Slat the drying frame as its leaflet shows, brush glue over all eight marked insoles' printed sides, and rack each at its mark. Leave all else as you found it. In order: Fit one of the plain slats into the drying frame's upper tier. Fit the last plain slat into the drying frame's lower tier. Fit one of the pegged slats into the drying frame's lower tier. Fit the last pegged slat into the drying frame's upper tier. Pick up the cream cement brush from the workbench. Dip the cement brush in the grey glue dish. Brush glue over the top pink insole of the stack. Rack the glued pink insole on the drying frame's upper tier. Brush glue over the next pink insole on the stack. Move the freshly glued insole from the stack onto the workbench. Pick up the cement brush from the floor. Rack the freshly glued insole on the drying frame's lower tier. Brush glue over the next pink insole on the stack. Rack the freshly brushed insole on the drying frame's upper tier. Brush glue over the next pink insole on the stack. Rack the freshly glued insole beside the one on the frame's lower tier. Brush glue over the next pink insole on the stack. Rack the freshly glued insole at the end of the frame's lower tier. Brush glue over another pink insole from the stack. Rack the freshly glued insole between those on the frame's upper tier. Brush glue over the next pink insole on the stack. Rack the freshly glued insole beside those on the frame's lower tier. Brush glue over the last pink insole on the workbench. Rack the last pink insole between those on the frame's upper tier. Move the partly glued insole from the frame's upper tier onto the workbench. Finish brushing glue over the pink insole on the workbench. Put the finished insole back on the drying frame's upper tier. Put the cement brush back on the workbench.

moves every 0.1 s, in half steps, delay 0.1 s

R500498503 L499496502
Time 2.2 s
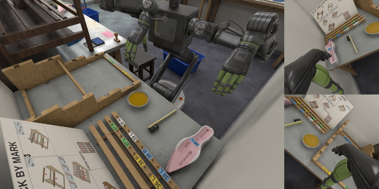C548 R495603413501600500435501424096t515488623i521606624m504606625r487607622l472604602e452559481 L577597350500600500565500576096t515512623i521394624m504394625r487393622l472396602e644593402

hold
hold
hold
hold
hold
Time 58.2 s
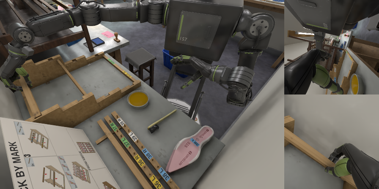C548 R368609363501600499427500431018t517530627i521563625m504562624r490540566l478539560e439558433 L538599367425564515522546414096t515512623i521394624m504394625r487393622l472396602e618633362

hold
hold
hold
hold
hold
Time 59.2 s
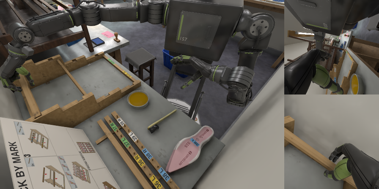C548 R368609363501600499427500431038t515517626i520570624m504570623r490540566l478539560e439558433 L538599367425564515522546414096t515512623i521394624m504394625r487393622l472396602e618633362

Rt499504499i501504501m500504502
hold
Rt500505500m500500501
hold
hold
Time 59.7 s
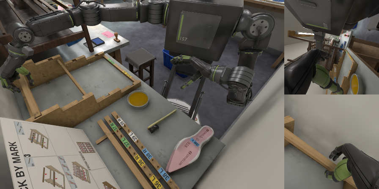C548 R368609363501600499427500431038t515521625i521574625m504574625r490540566l478539560e439558433 L538599367425564515522546414096t515512623i521394624m504394625r487393622l472396602e618633362

R504470501502504501500t500503500i502500500m502499500
R510444501502506501500t500503500i503497500m502496500
R541440496499506502500i502496500m502496500
R576450492500506500500i501496500m501496500
R599468490t500502499i499500500m500499500e499480552
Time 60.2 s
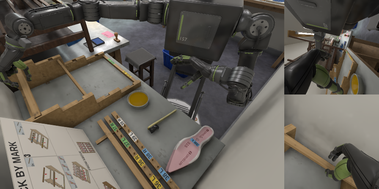C548 R376598362500600499424500435031t515525625i524570625m506570625r490540566l478539560e439554440 L538599367425564515522546414096t515512623i521394624m504394625r487393622l472396602e618633362

R610482487t501510498i500497500m500497499r500500498l501500498
R614492482t500503499i500499500m500499500r499500500l501500500
R612494478t501507498i500496499m500496499r500500498l500500498
R609496470t500495501i500499500m500500501r500500501l500500501
R605498462
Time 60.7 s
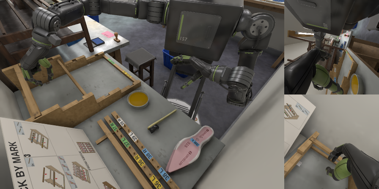C548 R405596356499600499424499435021t516531623i523567625m506567624r490540565l479539559e439552448 L538599367425564515522546414096t515512623i521394624m504394625r487393622l472396602e618633362

R603500449i500501501e500486463
R598502442e502480446
R592502437e504484437
R592504434501500498500e508488427
R589508434e513486421
